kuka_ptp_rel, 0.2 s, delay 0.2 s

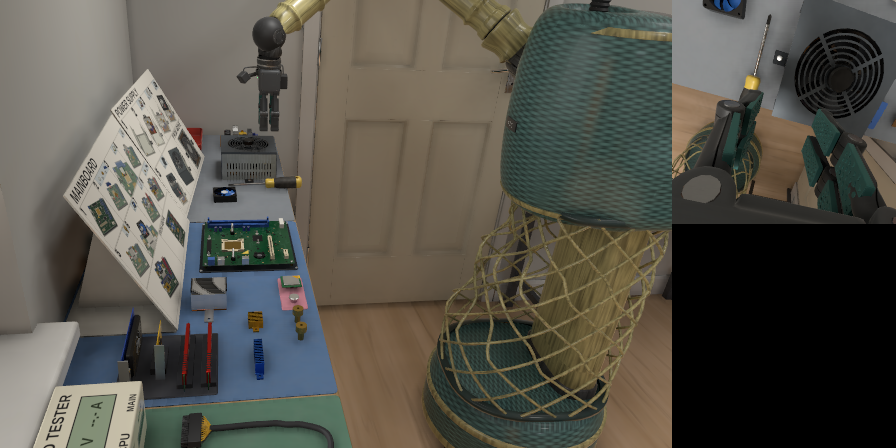R joints 128 25 33 93 -50 -58 33, 811 -193 171, -1 0 -100, 7 -100 0, 52. Torso joints 578. Base. Camera 808 1332 638, -12 -88 -45, -99 10 7

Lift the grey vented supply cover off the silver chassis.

PTP_REL {A1 -1.06, A2 0.29, A3 -0.04, A4 -3.40, A5 0.58, A6 -1.36, A7 -2.80}
